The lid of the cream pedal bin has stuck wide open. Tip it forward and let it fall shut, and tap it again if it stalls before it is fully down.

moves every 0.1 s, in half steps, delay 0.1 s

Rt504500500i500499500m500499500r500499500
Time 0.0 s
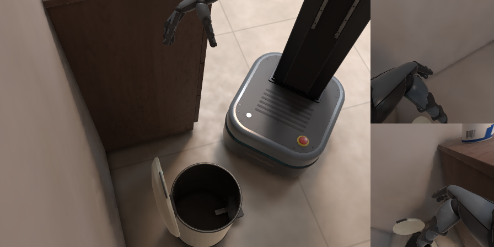C563 R505692406498566425404520521096t517487622i529606624m506607625r482607621e554652523 L617690338401490492493493599096t517513622i529394624m506393625r482393621e698661438

Rt520513501m500485501r501490501
Rt521522502i499486503m500482501r502482503
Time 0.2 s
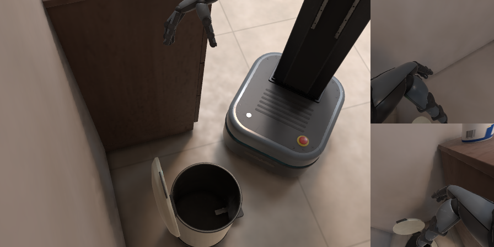C563 R505692406498566425404520521096t522490623i529605624m506604625r482604621e554652523 L617690338401490492493493599096t517513622i529394624m506393625r482393621e698661438

Rt520539501i498482504m500484502r502482502
Rt517539495i498482503m500489502r502482501
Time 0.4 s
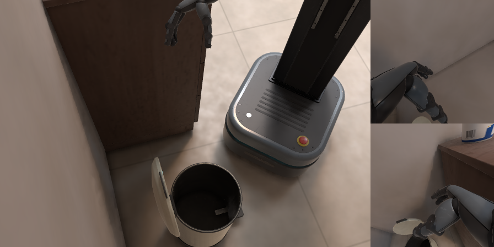C563 R505692406498566425404520521068t538508624i528595626m506591626r483591623e554652523 L617690338401490492493493599096t517513622i529394624m506393625r482393621e698661438

Rt513541489i498482501m500490502r501483500
Rt509539484i498482500m500489501r501485500
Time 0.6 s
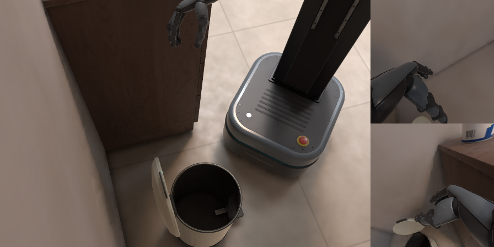C563 R505692406498566425404520521034t548534620i527584627m506585627r484581623e554652523 L617690338401490492493493599096t517513622i529394624m506393625r482393621e698661438

Rt506530485i499485500m500488501r501487500
Rt506519488i499487499m500488500r501487499
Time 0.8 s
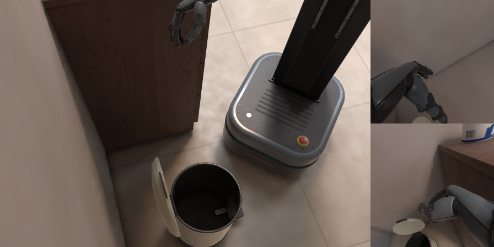C563 R505692406498566425404520521003t552556610i526573627m506578628r485572624e554652523 L617690338401490492493493599096t517513622i529394624m506393625r482393621e698661438

Rt507509492i499486498m500487499r501487498
Rt508504494i499486498m500487498r501487498
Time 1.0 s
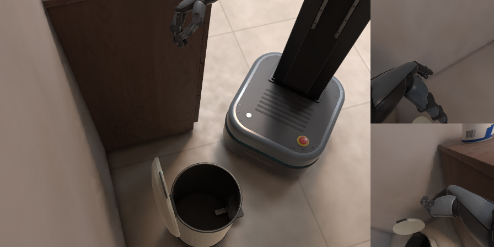C563 R505692406498566425404520521000t556563604i525566627m506570628r486564623e554652523 L617690338401490492493493599096t517513622i529394624m506393625r482393621e698661438

Rt509503494m500487497r501491498
Rt508503494m500489497
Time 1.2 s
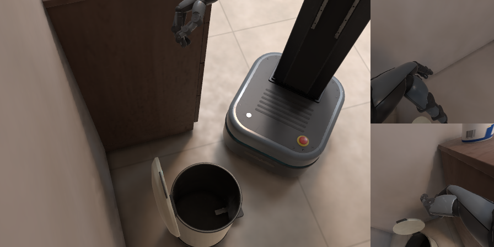C563 R505692406498566425404520521000t562565601i524557626m506562626r487557621e554652523 L617690338401490492493493599096t517513622i529394624m506393625r482393621e698661438

Rt508503494i500498499m500493498
R514504492504504502500t508503493
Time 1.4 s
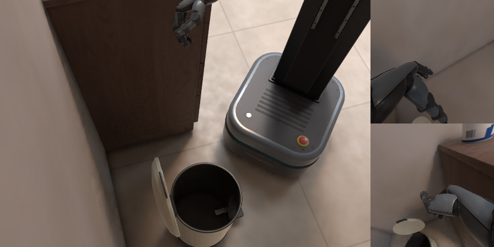C563 R505692406498566425404520521000t567567597i524556625m506556625r487556621e554652523 L617690338401490492493493599096t517513622i529394624m506393625r482393621e698661438

R536510482508512507500t507503493
R556514469513518511500t507503493
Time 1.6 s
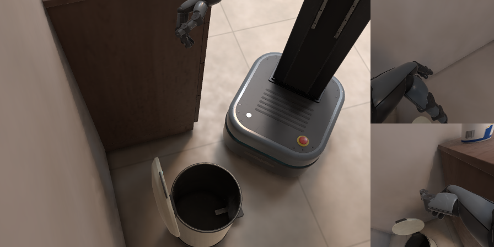C563 R509693405493569428405517525000t572569593i524555625m506555624r487556621e556656520 L617690338401490492493493599096t517513622i529394624m506393625r482393621e698661438

R573518458518524515500t506503492e542572422
R575520449520526518500t506503492e543574403
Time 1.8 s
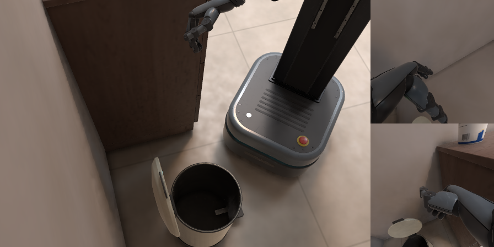C563 R516695401483573433407510535000t576570588i524555625m506555624r487556621e561663512 L617690338401490492493493599096t517513622i529394624m506393625r482393621e698661438

R568522446520526518500t505504492e535566394
R561524434518520515500t505504492e497558388
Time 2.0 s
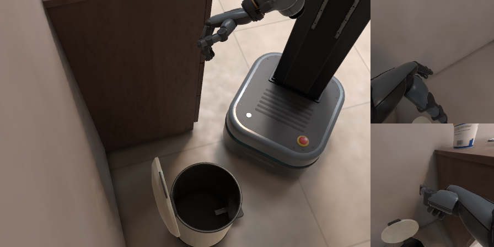C563 R523698395471576441410500544000t579572583i524555625m506555624r487556621e565671501 L617690338401490492493493599096t517513622i529394624m506393625r482393621e698661438

R549524421514508513500t504504491e462548388
R521526409513500511500e465538388
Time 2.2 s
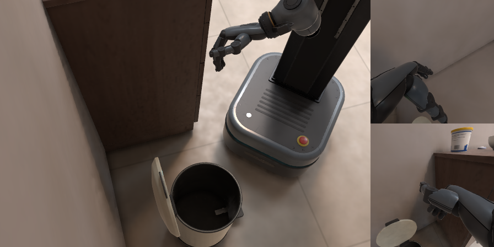C563 R529700387465577447412493548000t582575578i524555625m506555624r487556621e562676488 L618690338401490492493493599096t517513622i529394624m506393625r482393621e698661438

R493526400512496509500e478526390
R468522398510494508500t501501499e479516396
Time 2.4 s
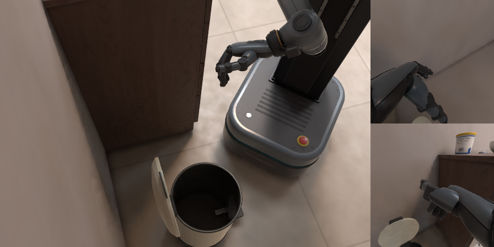C563 R528703376462578450412487547000t583576575i524555625m506555624r487556621e559679476 L617690338401490492493493599096t517513622i529394624m506393625r482393621e698661438

R451518404508494507500e473506409
R438514409507494505500e450498414
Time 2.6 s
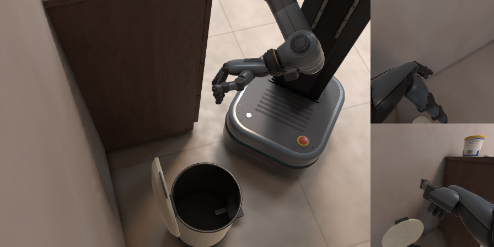C563 R523705365460578452412483544000t584577574i524555625m506555624r487556621e556680465 L617690338401490492493493599096t517513622i529394624m506393625r482393621e698661438

R429512414507494505500e435492417
R423512420507496505500e430484423
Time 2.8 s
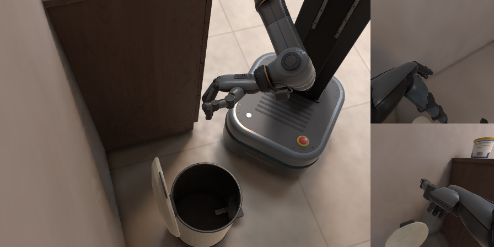C563 R516706356460579454412480542000t584577574i524555625m506555624r487556621e549679456 L617690338401490492493493599096t517513622i529394624m506393625r482393621e698661438

R420510422506496503500e435476424
R416506424505496504500e449472428
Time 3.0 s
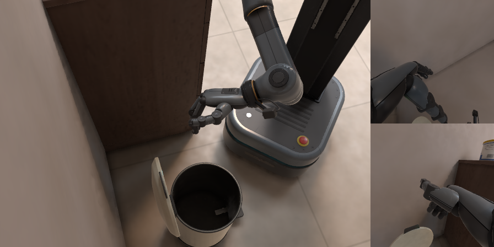C563 R508708347459579455412477541000t584577574i524555625m506555624r487556621e542677447 L617690338401490492493493599096t517513622i529394624m506393625r482393621e698661438

R414506425505496504500e463470429
R418508427505496504500e469466428
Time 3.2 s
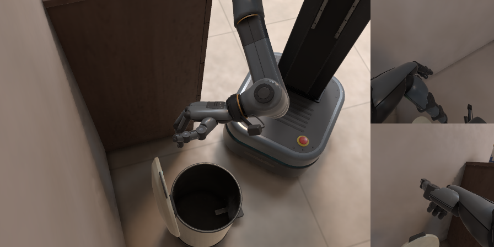C563 R502708342458580456412475540000t584577574i524555625m506555624r487556621e540675442 L617690338401490492493493599096t517513622i529394623m506393625r482393621e698661438

R496504500500500500500
hold
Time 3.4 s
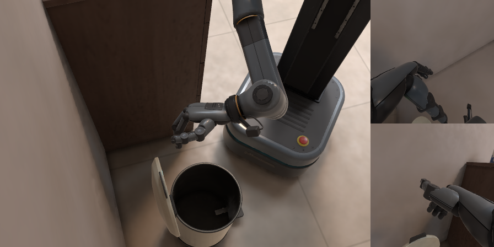C563 R502708342458580457412475540000t584577574i524555625m506555624r487556621e540675442 L618690338401490492493493599096t517513622i529394623m506393625r482393621e698661438

hold
R499500498
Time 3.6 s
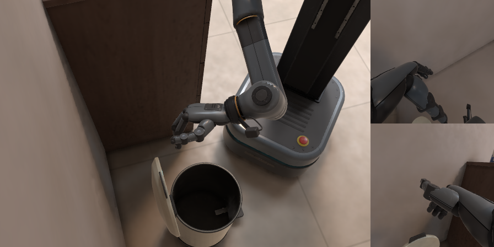C563 R502708342458580457412475540000t584577574i524555625m506555624r487556621e540675442 L618690338401490492493493599096t517513622i529394623m506393625r482393621e698661438

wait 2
Re522506501
Re542510501
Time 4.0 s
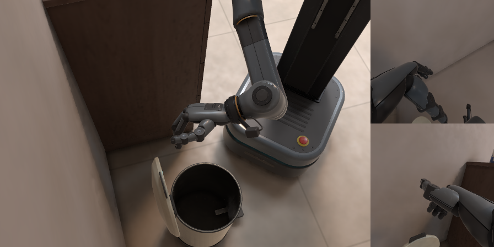C563 R502708342458579456412475540000t584577574i524555625m506555624r487556621e542675442 L618690338401490492493493599096t517513622i529394624m506393625r482393621e698661438

Re545510502
hold
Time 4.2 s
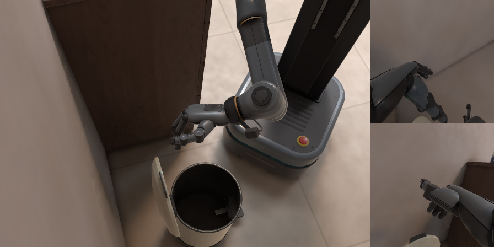C563 R502709341458580457412475540000t584577574i524555625m506555624r487556621e547676442 L617690338401490492493493599096t517513622i529394624m506393625r482393621e698661438

hold
R498500501
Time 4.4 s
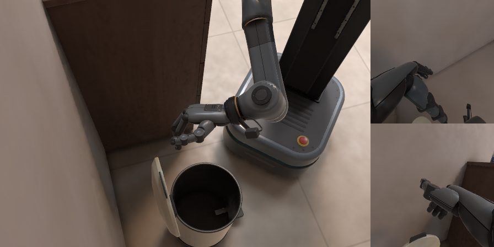C563 R502708342458580457412475540000t584577574i524555625m506555624r487556621e547676442 L618690338401490492493493599096t517513622i529394624m506393625r482393621e698661438

hold
hold
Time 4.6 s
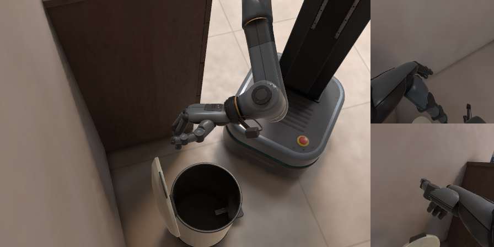C563 R502709342458580457412475540000t584577574i524555625m506555624r487556621e547676442 L617690338401490492493493599096t517513622i529394623m506393625r482393621e698661438

hold
R500506500e506506499 L500506500
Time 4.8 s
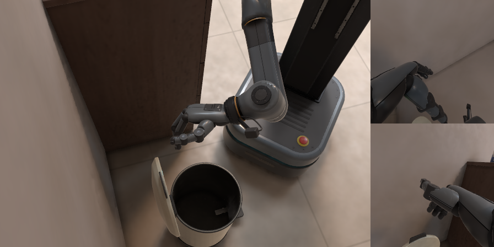C563 R502709342458580457412475540000t584577574i524555625m506555624r487556621e547676442 L617690338401490492493493599096t517513622i529394623m506393625r482393621e698661438

R500518500e506518499 L500518500e500518500
R500530500e502532499 L500530500e500532500
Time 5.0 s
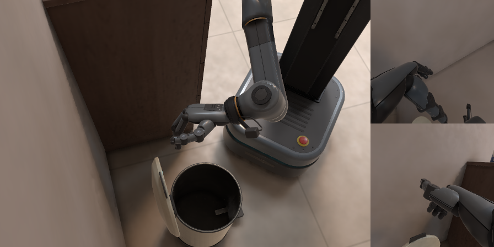C563 R502710342458580457412475540000t584577574i524555625m506555624r487556621e548678442 L617691338401490492493493599096t517513622i529394624m506393625r482393621e698663438

R499542498e500540500 L500542500e500540500
R499552498e499542498 L500552500e496546498
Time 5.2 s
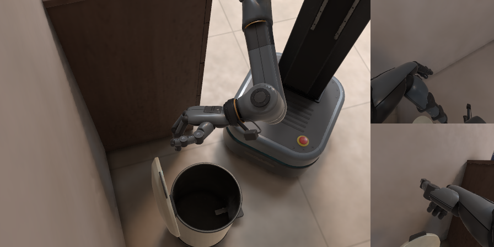C563 R502714342458580457412475540000t584577574i524555625m506555624r487556621e548682442 L617695338401490492493493599096t517513622i529394624m506393625r482393621e698667438

R500550500e500542500 L500550500e496546498
R500544500e500542500 L500542500e500542500
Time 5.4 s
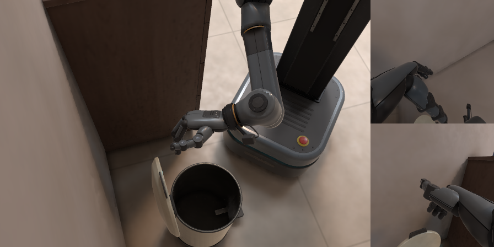C563 R502720342458580457412475540000t584577574i524555625m506555624r487556621e548687442 L617702338401490492493493599096t517513622i529394623m506393625r482393621e698672438

R500538500e500540500 L500538500e500540500
R500538500e500540500 L500540500e500540500
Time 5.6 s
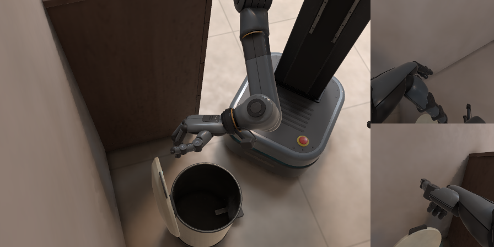C563 R502724342458580457412475540000t584577574i524555625m506555624r487556621e548692442 L617706338401490492493493599096t517513622i529394623m506393625r482393621e698677438

R500542500e500540500 L500542500e500540500
R500540500e500540500 L500540500e500540500
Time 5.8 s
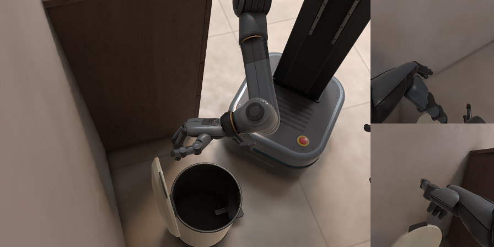C563 R502729342458580456412475540000t584577574i524555625m506555624r487556621e548696442 L617710338401490492493493599096t517513622i529394624m506393625r482393621e698681438

R500538500e500540500 L500538500e500540500
R501538502e500540500 L500536500e500540500
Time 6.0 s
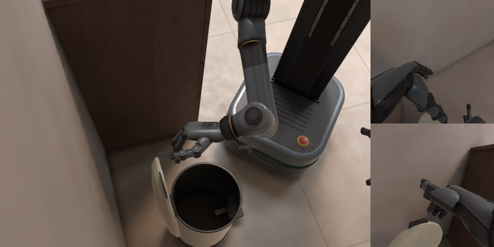C563 R502733341458580456412475540000t584577574i524555625m506555624r487556621e548700442 L617715338401490492493493599096t517513622i529394623m506393625r482393621e698686438

R501538502e500540500 L500538500e501540502
R500532500e500540500 L500532500e503538501
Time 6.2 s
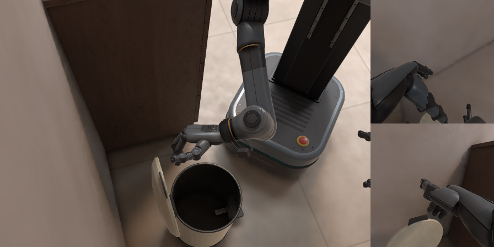C563 R502738342458580457412475540000t584577574i524555625m506555624r487556621e548705442 L617719338401490492493493599096t517513622i529394623m506393625r482393621e698690438

R500518500e500532500 L500520500e504528502
R500506500
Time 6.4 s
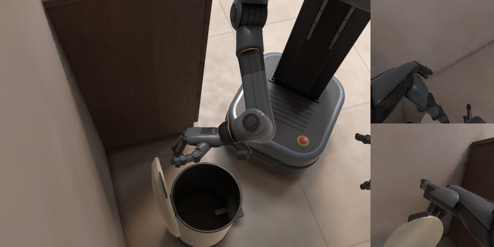C563 R502741342458580457412475540000t584577574i524555625m506555624r487556621e548709442 L617722338401490492493493599096t517513622i529394623m506393625r482393621e698693438

hold
hold
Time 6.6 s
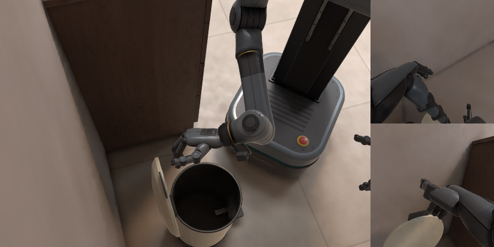C563 R502741342458580457412475540000t584577574i524555625m506555624r487556621e548709442 L617723338401490492493493599096t517513622i529394624m506393625r482393621e698694438

hold
R500502500
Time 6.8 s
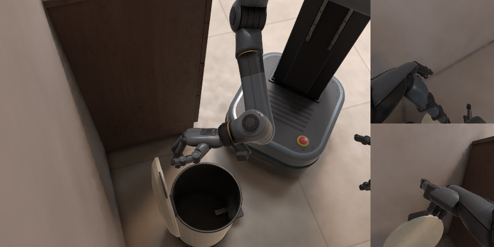C563 R502741342458580457412475540000t584577574i524555625m506555624r487556621e548709442 L617723338401490492493493599096t517513622i529394623m506393625r482393621e698694438

R495500496
R482498485e475492485
R467496471503498501500e456484472
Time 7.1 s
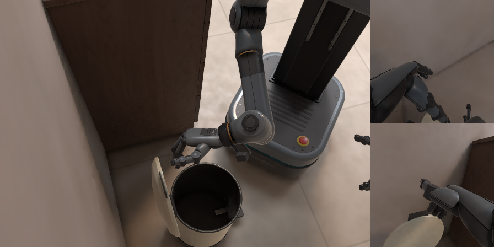C563 R501741341458580456412475540000t584577574i524555625m506555624r487556621e546708441 L617723338401490492493493599096t517513622i529394623m506393625r482393621e698694438

R453496460504496502500e447474461
R445498453504496502500e457470454
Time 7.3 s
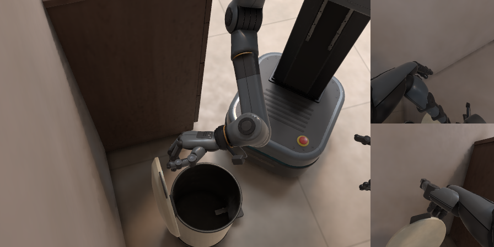C563 R497740337458580457411474539000t584577574i524555625m506555624r487556621e540705436 L617723338401490492493493599096t517513622i529394623m506393625r482393621e698694438

R444504452504496502500e472470449
R452508458504498502500
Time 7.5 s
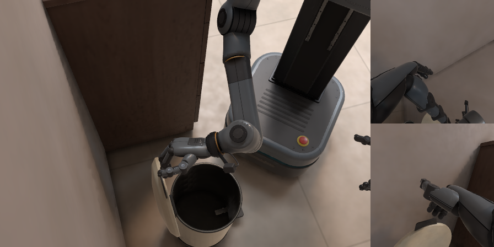C563 R491740332457580458411472537000t584577574i524555625m506555624r487556621e537702431 L617723338401490492493493599096t517513622i529394624m506393625r482393621e698694438

R463508468502498503500
R476506479501498502500
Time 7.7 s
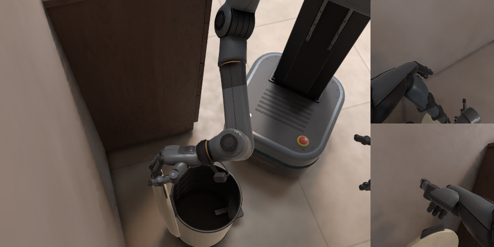C563 R486741327457580459411471536000t584577574i524555625m506555624r487556621e536699426 L617723338401490492493493599096t517513622i529394623m506393625r482393621e698694438

R489502490
hold
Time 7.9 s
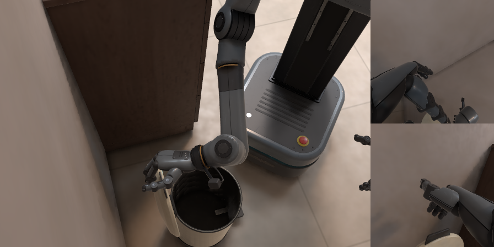C563 R483742326456580459411470536000t584577574i524555625m506555624r487556621e536698425 L617723338401490492493493599096t517513622i529394623m506393625r482393621e698694438

hold
hold
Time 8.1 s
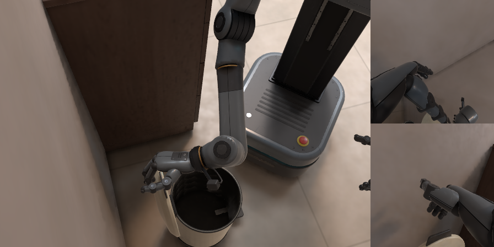C563 R483742325457580459411470536000t584577574i524555625m506555624r487556621e536698425 L617723338401490492493493599096t517513622i529394624m506393625r482393621e698694438

R485516497
R468534493
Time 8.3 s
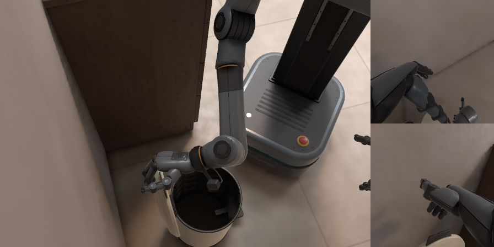C563 R482743325457580458411470535000t584577574i524555625m506555624r487556621e535698424 L617723338401490492493493599096t517513622i529394623m506393625r482393621e698694438

R467552491
R480562493
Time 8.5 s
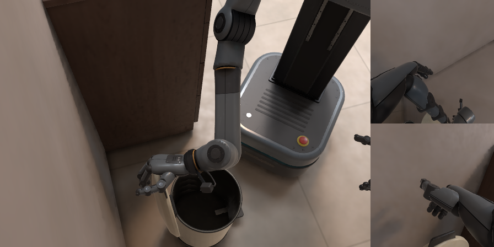C563 R478749324457580459411470535000t584577574i524555625m506555624r487556621e536695420 L617723338401490492493493599096t517513622i529394624m506393625r482393621e698694438

R506556503
R535540512503498501500
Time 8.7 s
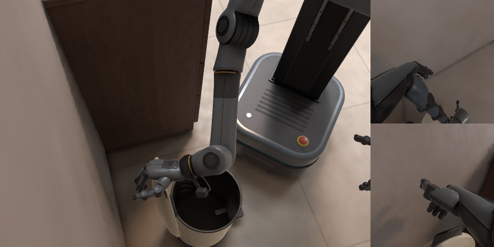C563 R478755324457580459411470535000t584577574i524555625m506555624r487556621e538694417 L617723338401490492493493599096t517513622i529394623m506393625r482393621e698694438

R554518517504498500500
R561498518506498499500
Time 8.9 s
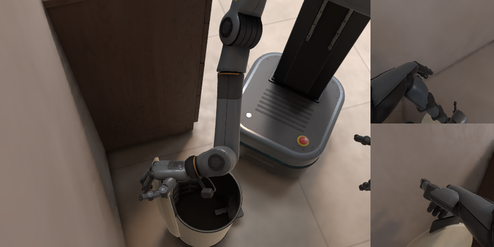C563 R484758326457581460411470534000t584577574i524555625m506555624r487556621e540696419 L617723338401490492493493599096t517513622i529394623m506393625r482393621e698694438

R567488519507498500500
R569490520507500500500r500499500
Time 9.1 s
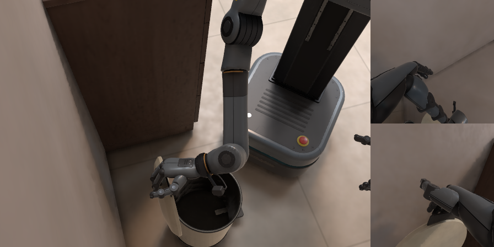C563 R491756328457582461411469533000t584577574i524555625m506555624r487556621e541699424 L617723338401490492493493599096t517513622i529394624m506393625r482393621e698694438

R578500522509500499500
R583510523509498499500r500498500
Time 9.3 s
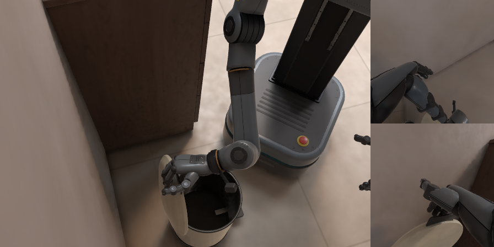C563 R500756331457583464411468532000t584577574i524555625m506555624r487556621e544702426 L617723338401490492493493599096t517513622i529394623m506393625r482393621e698694438

R586518524511498498500r500497499
R584520525512498500500e527510510
